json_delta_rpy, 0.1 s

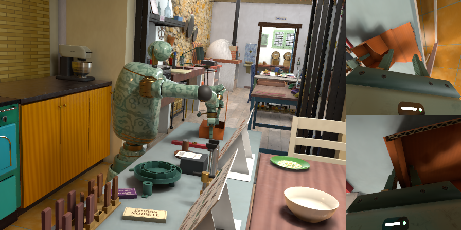R 502 -50 802, 6 -5 -100, 16 99 -4, 30. L 566 326 862, -15 -49 -86, 70 56 -44, 52. Base. Camera 227 -2148 1372, 1 98 -21, 100 0 7

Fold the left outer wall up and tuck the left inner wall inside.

{"right": {"rotation": {"roll": 0.1, "pitch": 0.2, "yaw": 0.0}}, "left": {"position": {"x": 3.1, "y": 8.9, "z": -11.2}, "rotation": {"roll": -2.5, "pitch": 2.8, "yaw": 5.3}}}
